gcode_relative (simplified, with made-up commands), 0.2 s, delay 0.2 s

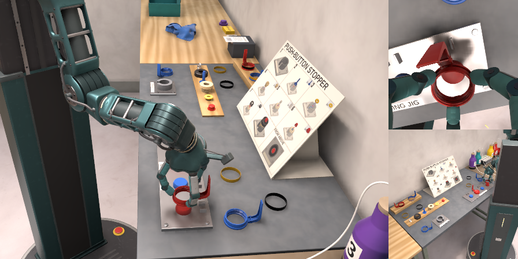R 409 115 869, -1 0 -100, 16 -99 0, 49, tips 0 -33 152, 28 16 152, -29 17 152. Base. Camera 905 -339 1486, -61 58 -54, 66 75 5

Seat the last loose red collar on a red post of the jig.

G91 G1 X0.0 Y0.0 Z0.0 A0.0 B0.0 C0.0 S33.9
